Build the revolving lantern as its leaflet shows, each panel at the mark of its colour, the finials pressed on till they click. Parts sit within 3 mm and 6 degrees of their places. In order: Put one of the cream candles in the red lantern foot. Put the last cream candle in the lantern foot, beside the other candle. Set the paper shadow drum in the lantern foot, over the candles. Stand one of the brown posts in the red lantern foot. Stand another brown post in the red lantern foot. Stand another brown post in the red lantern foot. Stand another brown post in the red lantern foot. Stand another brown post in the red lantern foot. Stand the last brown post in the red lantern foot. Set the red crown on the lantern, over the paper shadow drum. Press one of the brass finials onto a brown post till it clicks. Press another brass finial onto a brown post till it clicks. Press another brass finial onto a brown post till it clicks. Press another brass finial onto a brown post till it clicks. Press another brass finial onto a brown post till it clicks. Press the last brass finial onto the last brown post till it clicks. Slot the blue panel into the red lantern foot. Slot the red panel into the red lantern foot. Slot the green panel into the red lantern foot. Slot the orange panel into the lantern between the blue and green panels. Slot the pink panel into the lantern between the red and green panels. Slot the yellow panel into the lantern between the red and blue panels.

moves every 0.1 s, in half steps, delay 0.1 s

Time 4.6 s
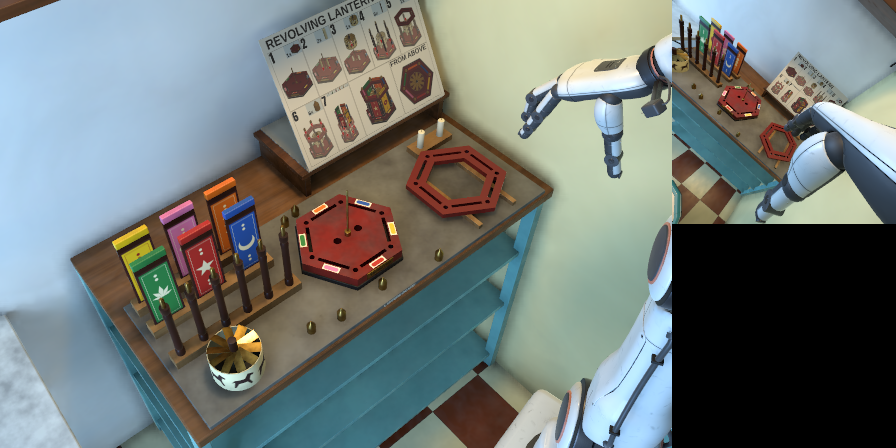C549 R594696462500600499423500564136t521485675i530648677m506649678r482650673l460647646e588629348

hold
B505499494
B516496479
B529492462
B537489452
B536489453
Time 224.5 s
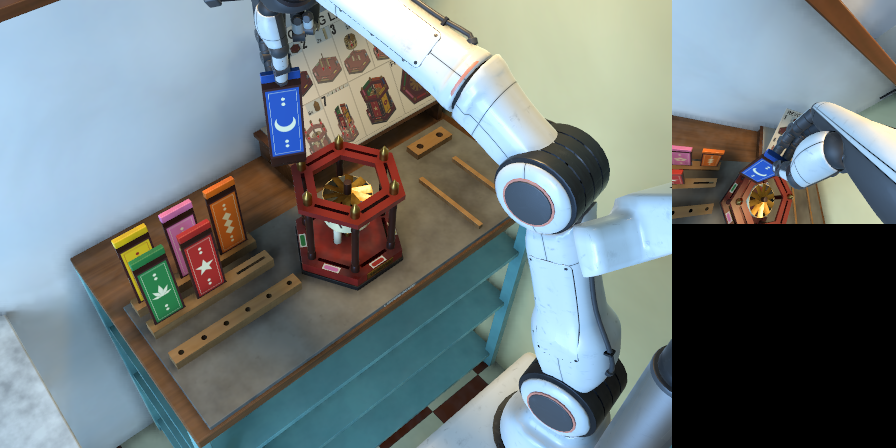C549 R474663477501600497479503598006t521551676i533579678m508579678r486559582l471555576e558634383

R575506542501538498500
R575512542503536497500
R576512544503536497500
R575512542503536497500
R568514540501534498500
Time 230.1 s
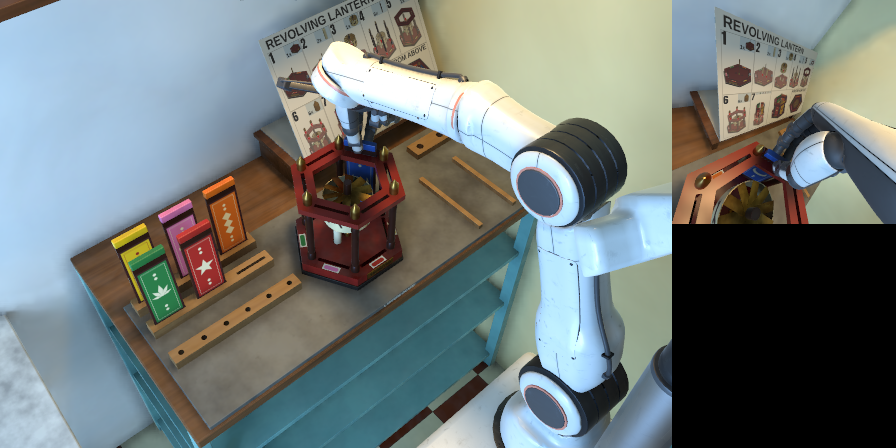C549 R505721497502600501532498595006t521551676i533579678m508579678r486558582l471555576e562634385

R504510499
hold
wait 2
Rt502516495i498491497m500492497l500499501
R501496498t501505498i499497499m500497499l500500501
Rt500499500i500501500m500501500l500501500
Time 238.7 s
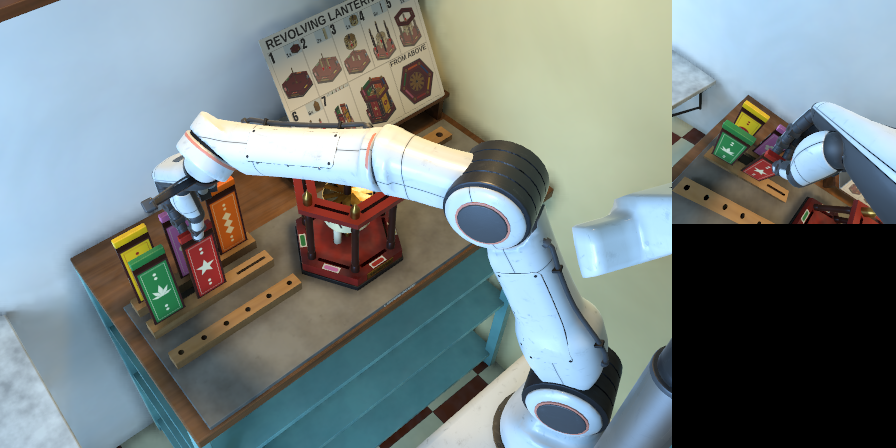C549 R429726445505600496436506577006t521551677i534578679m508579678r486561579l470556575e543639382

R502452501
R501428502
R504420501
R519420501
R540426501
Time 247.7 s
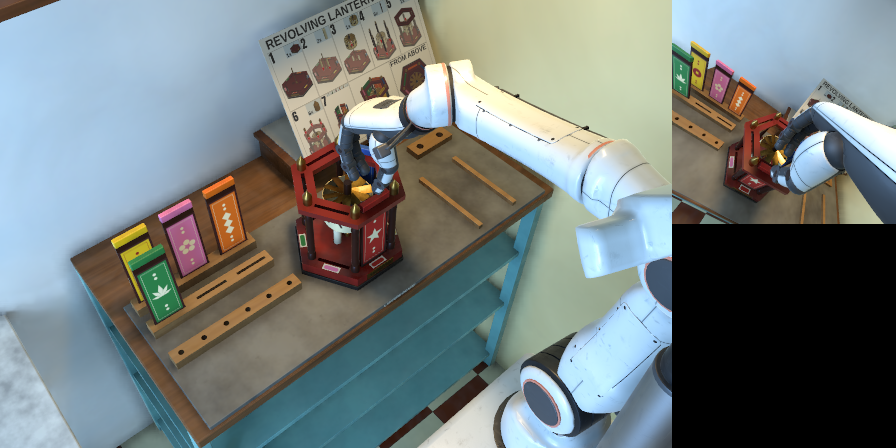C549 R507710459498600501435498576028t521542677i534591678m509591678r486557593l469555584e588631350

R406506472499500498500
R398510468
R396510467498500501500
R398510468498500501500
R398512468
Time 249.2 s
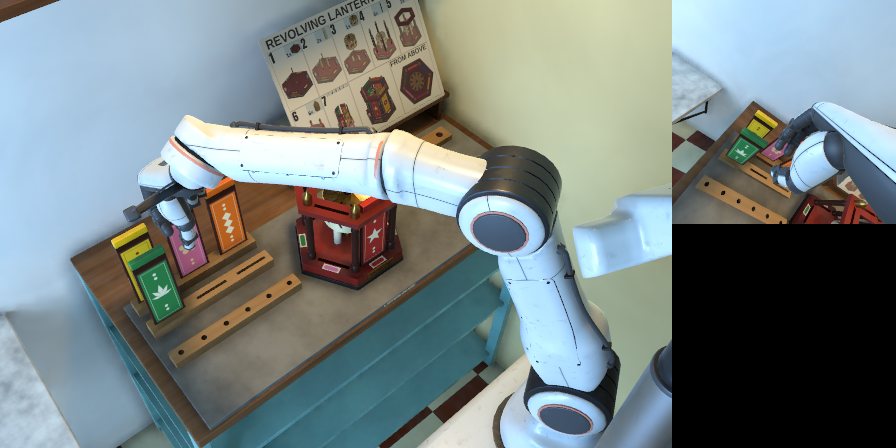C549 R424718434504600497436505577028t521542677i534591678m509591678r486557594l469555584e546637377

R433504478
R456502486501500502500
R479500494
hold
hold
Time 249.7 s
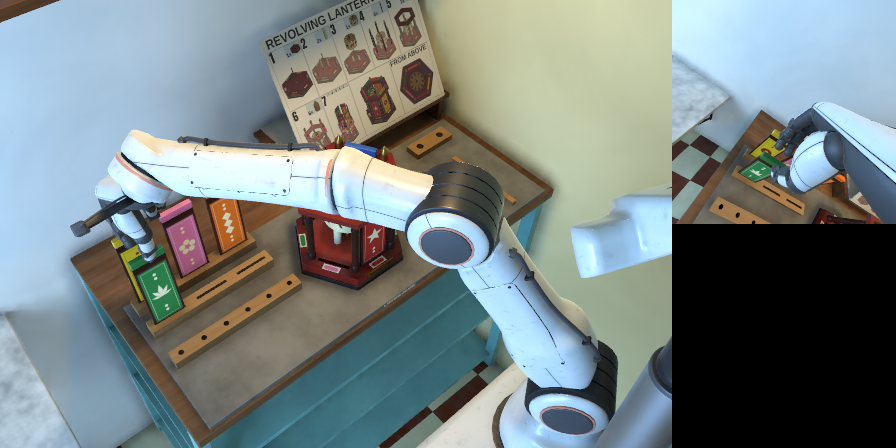C549 R410720430504600498436505577028t521542677i534591678m509591678r486557594l469555584e532645379

hold
hold
hold
R504496501
hold
R504496499
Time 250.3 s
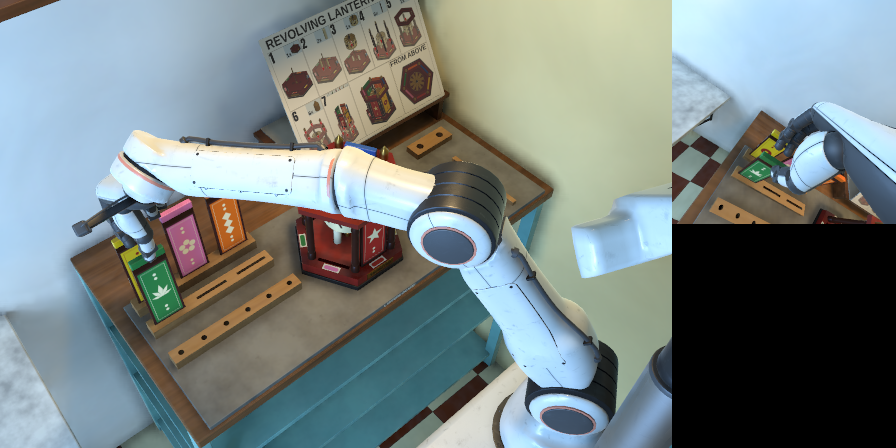C549 R411720430504600498436504577028t521542677i534591678m509591678r486557594l469555584e532644379

R504496499
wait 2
R502512501498500499500
R503528503
R501534504498500499500
R502524501498500499500
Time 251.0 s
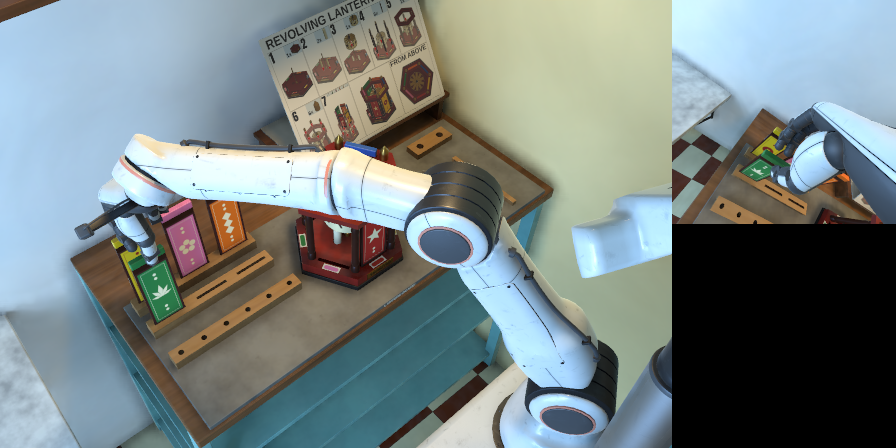C549 R411724431505600496436506577028t521542677i534591678m509591678r486557594l469555584e531645380

R504512501
hold
hold
hold
Rt500503500i500499500m500497500
Rt500505500i500497500m500495500
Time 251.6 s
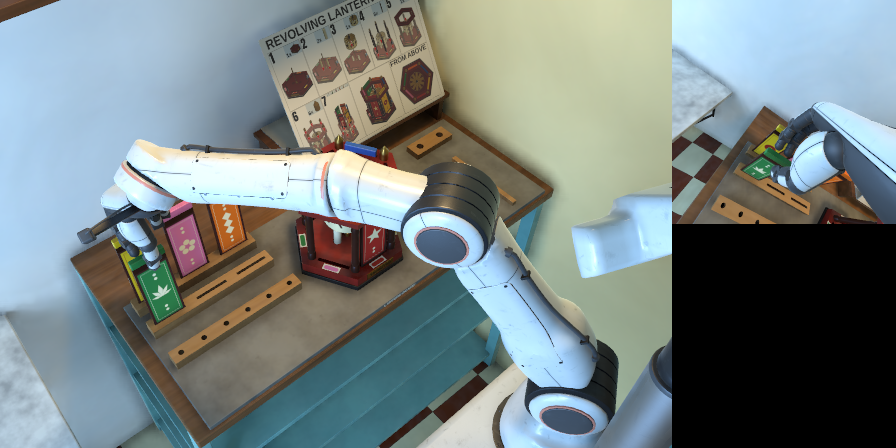C549 R411726431505600495436507577028t521542677i534591678m509591678r486557594l469555584e530646380

Rt500505500m500495500
Rt500505500i500496500m500495500
Rt500504500i500497500m500495500
Rt500504500i500496500m500495500
Rt500504500i500496500m500495500
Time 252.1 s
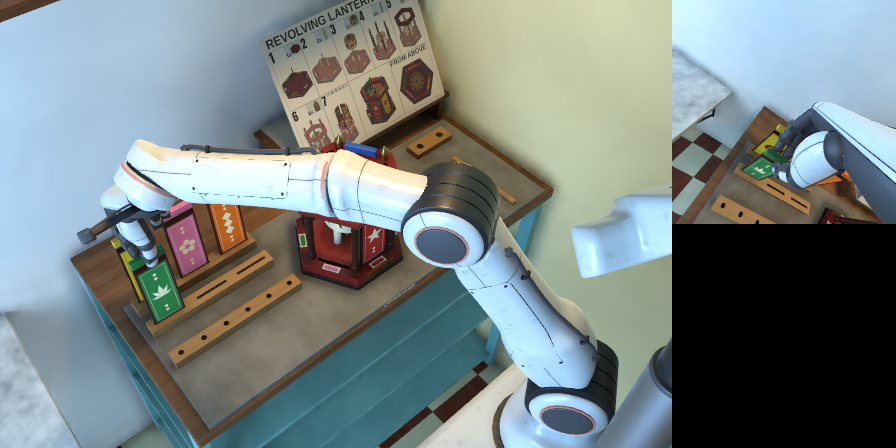C549 R411726431505600495436507577014t521549677i534586678m509583678r486557594l469555584e531646380

Rt500504500i500496500m500495500
Rt500499500i500496501m500500499
Ri500496500m500501499
Ri500495500
Rt500502499i500498499
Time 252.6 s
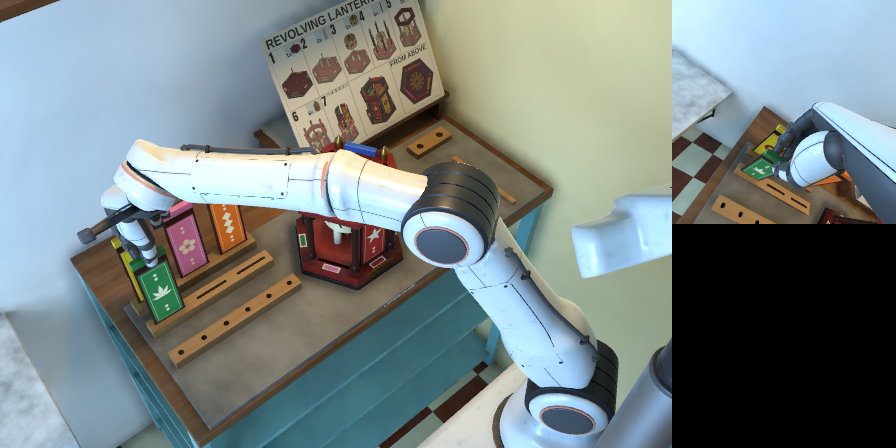C549 R411726431505600495436507577011t521549677i534580678m509581678r486557594l469555584e531646380

Rt501511497i499496499m500496499r500501499l501500499
Rt502520494i498493497m500492497r500500496l501501496
Rt502524492i498489496m499490495r500500496
Rr500500496l501501496
Rr500500496l501501497
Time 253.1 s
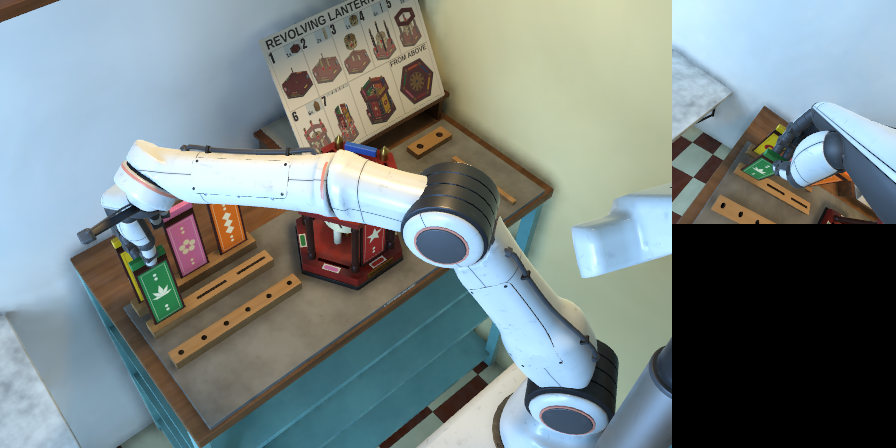C549 R411726431505600495436507577007t521552676i534580678m509580677r486557590l470556581e531646380

Ri497489496r500500496l501501497
Rr500501496l500501497
Rr499501497l502497499
Rl501498500
hold
Rr500500499l502498501
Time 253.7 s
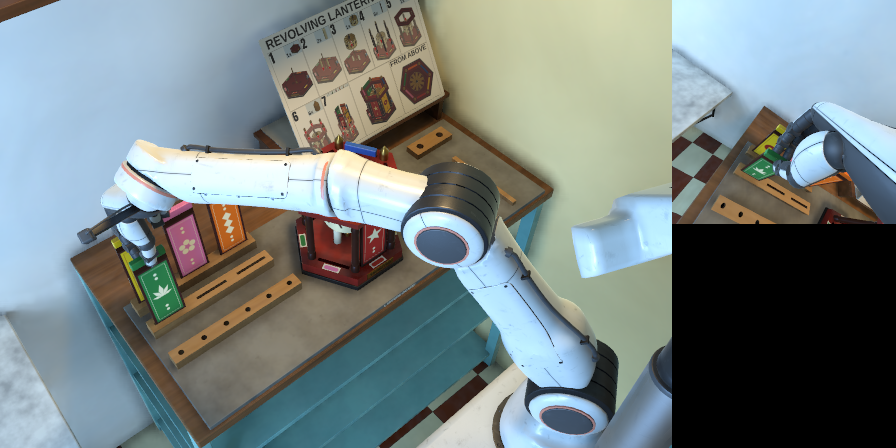C549 R411726431505600495436507577007t521552676i533580678m508580677r486557584l471554577e531646380

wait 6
R501476502
R501452502
R506434505500498500500
R514430511500494500500
R532432522500486500500
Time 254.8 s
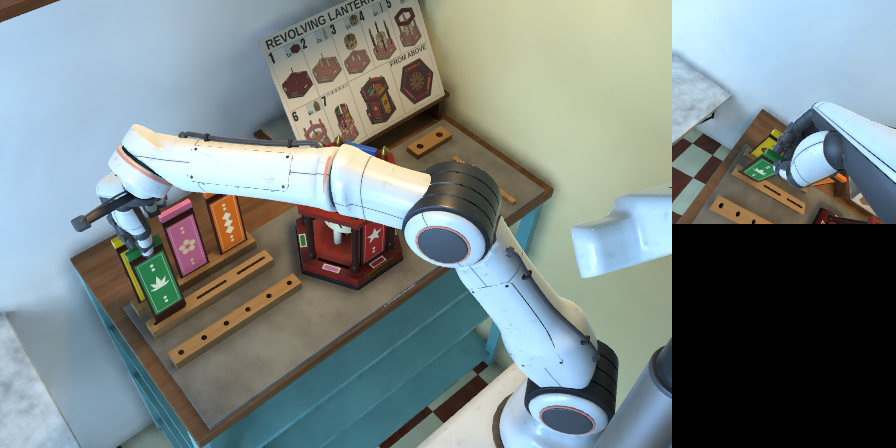C549 R411718431505600495436507576006t521552676i533580678m508580677r486557584l472553577e531645380

R551438531500478500500
R568438538501472502500
R573432543501470502500
R576430546501468502500
R576432546501468502500
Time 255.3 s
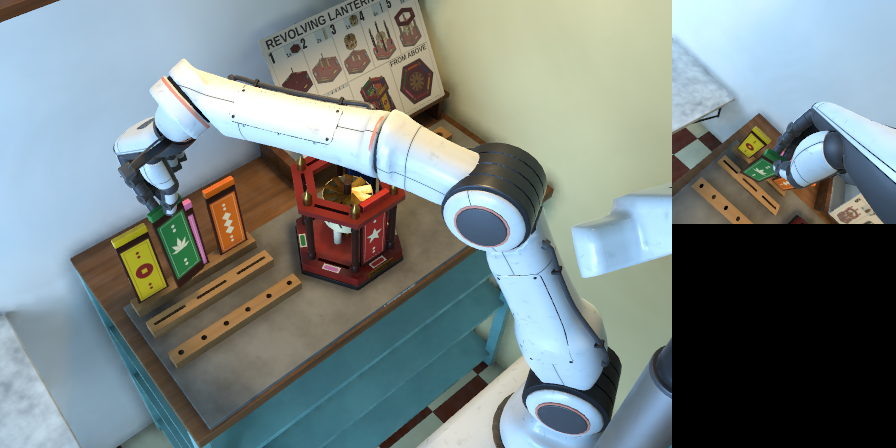C549 R424701440505600498421506561006t521552676i533580678m508580677r486557584l472553577e544639381

R576432546501468502500
R576434544500468500500
R576434546500468500500
R578436545498468501500
R581440549498466501500
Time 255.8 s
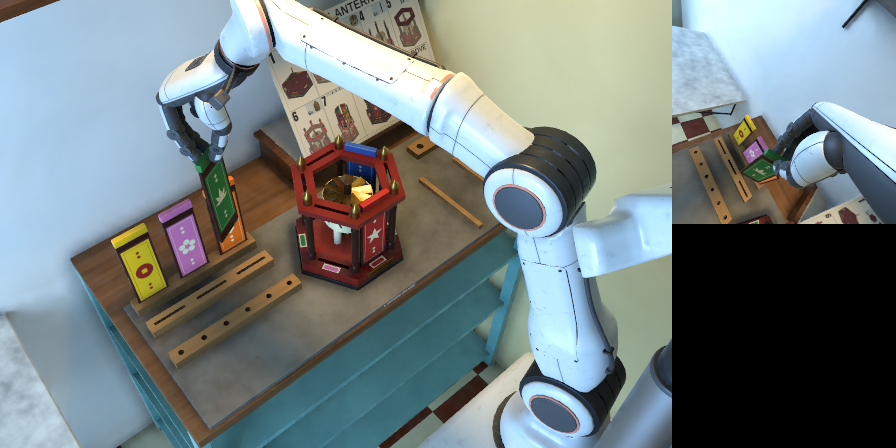C549 R444683452504600500406503534006t521552676i533580678m508580677r486557584l472553577e555635383

R584448550500464500500
R585456552500464500500
R584462550498464501500
R581472547498466499500
R576480544498470499500
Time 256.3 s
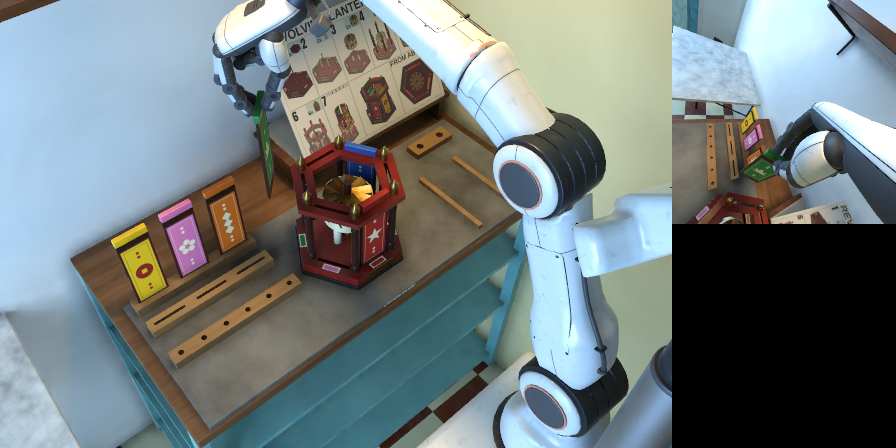C549 R465670465501600502400501501006t521552676i533580678m508580677r486557584l472553577e559636391

R558488533498476499500
R538492522497484497500
R519496509497492497500
hold
hold
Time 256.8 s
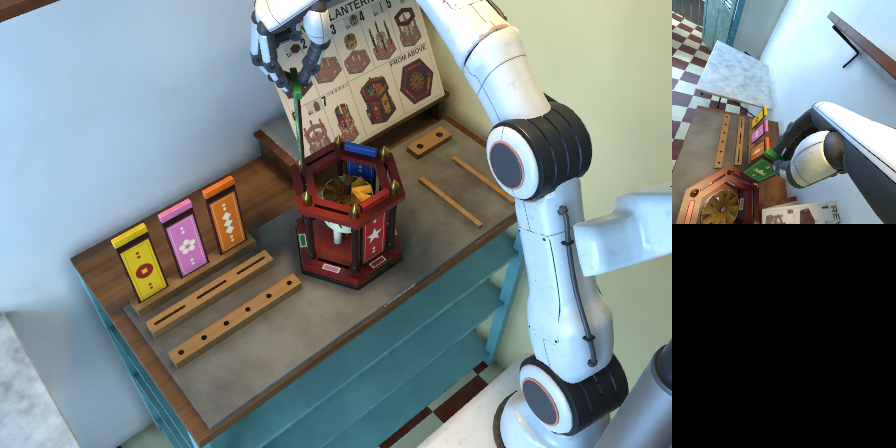C549 R478666474499600501402500482006t521552676i533580678m508580677r486557584l472553577e558640401

hold
hold
R502500499
R502500499
R502502499
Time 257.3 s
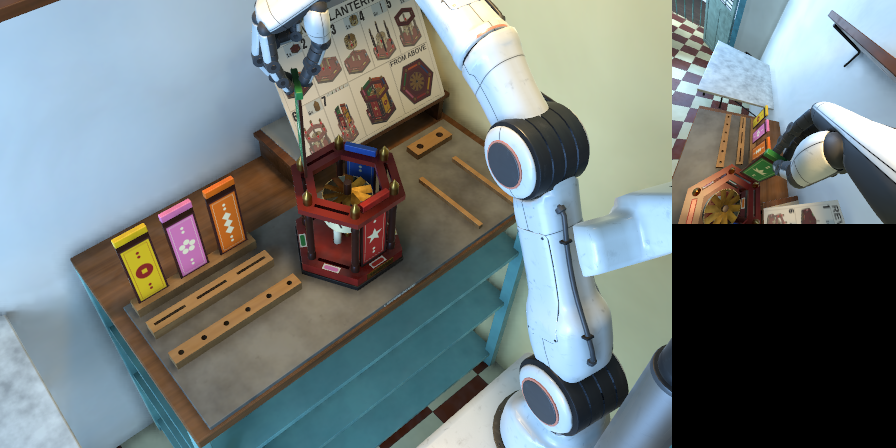C549 R478666473500600501402501482006t521552676i533580678m508580677r486557584l472553577e558641402

hold
hold
hold
R501516496498502501500
R501534496496502501500
